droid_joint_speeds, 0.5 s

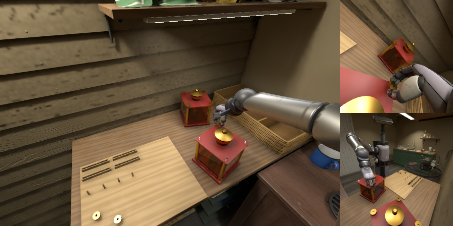R joints 131 37 31 80 -62 -36 17, 625 -225 157, -2 0 -100, 99 15 -2, 16, tips 11 24 104, 20 50 105, 5 54 105, -8 34 52. Torso joints 738. Base. Camera 137 -5 594, 79 -2 -61, -2 -100 0

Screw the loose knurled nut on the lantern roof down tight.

[-0.09, -0.99, -0.63, -0.39, 0.51, -0.69, 1.89, 0.99, 0.002, 0.002, -0.002, 0.000, 0.000, 0.000, 0.000, -0.002, -0.002, 0.000, 0.000, -0.006, 0.000, 0.000, 0.000, 0.000]
